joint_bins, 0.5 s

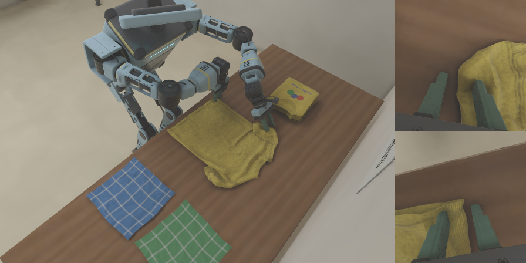R joints 116 -9 -90 81 81 -89 -91, 441 137 798, 4 1 -100, 0 100 1, 30. L joints 120 24 -101 70 -124 53 62, 756 164 799, 64 0 -77, 0 -100 0, 34. Torso joints 318. Base. Camera 1059 -766 1903, -39 47 -79, 74 67 4

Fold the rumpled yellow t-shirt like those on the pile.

127 132 128 133 127 128 130 36 127 125 129 126 127 128 130 40 128 128 128 128
